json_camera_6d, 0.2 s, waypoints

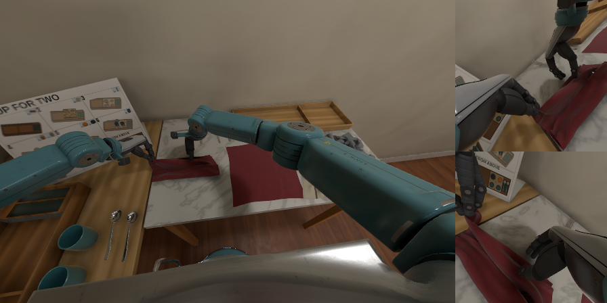R -160 12 647, -14 85 51, -36 -52 77, 29, tips 15 25 125, 21 68 125, 4 69 125. L -294 22 579, 17 58 80, -12 82 -56, 0, tips 12 -42 125, 21 -50 125, 9 -54 127. Base. Camera 1402, 0 -61 -79
{"right": {"position": [-0.160, 0.012, 0.647], "rotation": [-0.922, 0.071, -0.381, -0.359, -0.524, 0.772], "gripper": 0.029, "thumb": [0.015, 0.025, 0.125], "index": [0.021, 0.068, 0.125], "middle": [0.004, 0.069, 0.125]}, "left": {"position": [-0.294, 0.022, 0.579], "rotation": [0.977, 0.001, -0.214, -0.125, 0.816, -0.564], "gripper": 0.000, "thumb": [0.012, -0.042, 0.125], "index": [0.021, -0.050, 0.125], "middle": [0.009, -0.054, 0.127]}, "base": [0.000, 0.000, 0.000]}

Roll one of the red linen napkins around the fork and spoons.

{"right": {"position": [-0.161, 0.019, 0.651], "rotation": [-0.920, 0.066, -0.387, -0.366, -0.502, 0.784], "gripper": 0.026, "thumb": [0.015, 0.028, 0.124], "index": [0.021, 0.066, 0.125], "middle": [0.004, 0.068, 0.125]}, "left": {"position": [-0.295, 0.022, 0.579], "rotation": [0.977, 0.001, -0.214, -0.124, 0.816, -0.564], "gripper": 0.000, "thumb": [0.020, -0.083, 0.105], "index": [0.019, -0.026, 0.113], "middle": [0.005, -0.039, 0.118]}, "base": [0.000, 0.000, 0.000]}
